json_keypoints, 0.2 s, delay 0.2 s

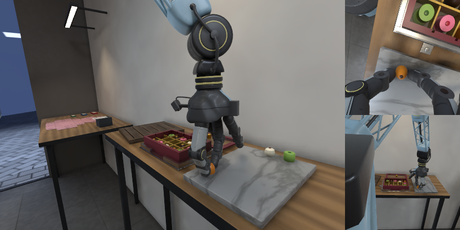R 542 -463 39, 1 0 -100, 99 15 1, 22, tips 0 -26 176, 30 124 157, 0 19 178, -30 124 157. Camera 221 -690 232, 66 73 -18, 73 -68 -6
{"arm": {"points": [541.5, -463.2, 159.0, 521.6, -466.0, 38.9, 562.7, -459.8, 39.1], "thumb": [0.0, -25.6, 176.0], "index": [30.3, 124.4, 157.2], "middle": [0.0, 19.3, 178.4], "ring": [-30.3, 123.9, 157.3]}}

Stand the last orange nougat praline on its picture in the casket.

{"arm": {"points": [542.2, -460.4, 175.6, 531.0, -461.8, 55.4, 555.6, -458.1, 55.7], "thumb": [0.0, -21.6, 174.9], "index": [30.3, 115.1, 165.2], "middle": [0.0, 13.2, 176.5], "ring": [-30.3, 112.8, 166.1]}}
